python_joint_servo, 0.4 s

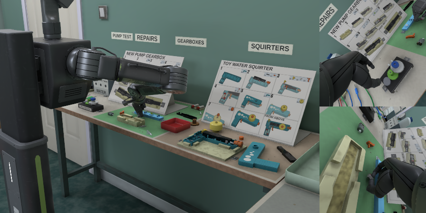R joints 76 34 -103 113 35 -48 30, 474 -15 808, 28 -14 -95, 44 90 0, 1, tips 15 29 90, 16 47 92, 5 37 54, -8 34 49, -18 34 44. L joints 115 101 -118 135 70 -57 25, 396 337 937, 0 0 -100, -97 25 0, 20, tips 13 -17 104, 13 -62 105, 5 -37 62, -8 -34 55, -18 -33 50. Torso joints 677. Base. Camera -576 -1146 1323, 69 66 -29, 69 -72 -1
right.servo_j([1.321, 0.593, -1.805, 1.971, 0.612, -0.846, 0.529])
right.gripper.move(0.001)
right.move_thumb(0.015, 0.029, 0.090)
right.move_index(0.016, 0.047, 0.092)
right.move_middle(0.005, 0.037, 0.054)
right.move_ring(-0.008, 0.034, 0.049)
right.move_little(-0.018, 0.034, 0.044)
left.servo_j([2.008, 1.755, -2.055, 2.348, 1.224, -0.986, 0.431])
left.gripper.move(0.020)
left.move_thumb(0.013, -0.017, 0.104)
left.move_index(0.013, -0.062, 0.105)
left.move_middle(0.005, -0.037, 0.062)
left.move_ring(-0.008, -0.034, 0.055)
left.move_little(-0.018, -0.033, 0.050)
torso.move(0.677)
base.move(0.000, 0.000, 0.000)

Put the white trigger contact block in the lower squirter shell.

right.servo_j([1.428, 0.612, -1.782, 2.039, 0.733, -0.895, 0.511])
right.gripper.move(0.000)
right.move_thumb(0.015, 0.032, 0.088)
right.move_index(0.016, 0.044, 0.090)
right.move_middle(0.005, 0.037, 0.055)
right.move_ring(-0.009, 0.035, 0.048)
right.move_little(-0.017, 0.034, 0.045)
left.servo_j([2.007, 1.755, -2.057, 2.348, 1.220, -0.983, 0.432])
left.move_index(0.013, -0.061, 0.105)
left.move_little(-0.018, -0.033, 0.049)
torso.move(0.678)
